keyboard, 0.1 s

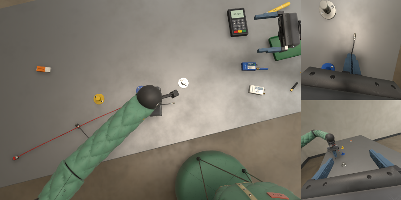R 382 845 350, -99 14 -5, -5 -4 100, 110. L 31 1062 125, 18 98 1, 5 0 -100, 1. Camera 1951, 0 99 13, 100 0 0

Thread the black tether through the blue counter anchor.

L> a16 r1 s2 q3 x1
